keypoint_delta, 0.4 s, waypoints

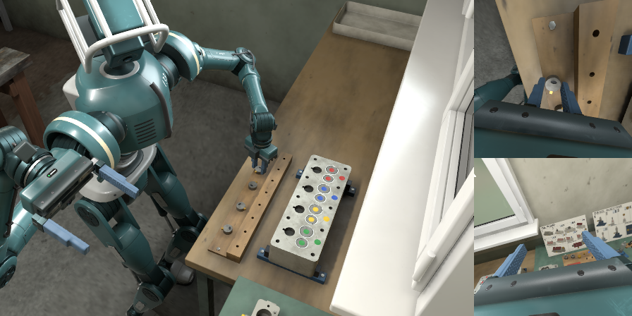R -191 554 410, 85 27 -45, -47 2 -88, 110. L 103 1109 1045, 0 100 0, 71 0 -70, 32. Base. Camera 1142, 2 71 70, 100 -2 0

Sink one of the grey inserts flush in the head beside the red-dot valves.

L500500500494500506506500494 B500500500
